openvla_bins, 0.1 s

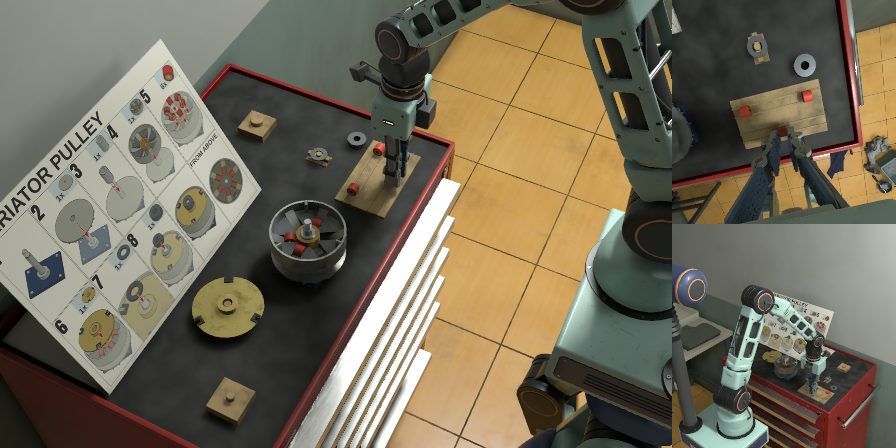R 98 -87 1406, 0 63 78, 44 -70 56, 13. Base. Camera 1085, 0 -62 -78

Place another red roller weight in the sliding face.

124 126 118 128 124 122 13 128 128 128
